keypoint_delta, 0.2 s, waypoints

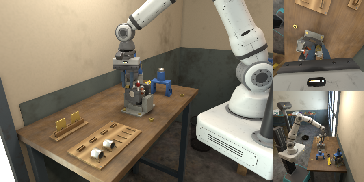R -45 273 799, 0 100 0, -98 0 18, 24. Base. Camera 407, -1 36 93, 100 2 0

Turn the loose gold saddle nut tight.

R501500500472500520526500481 B500500500
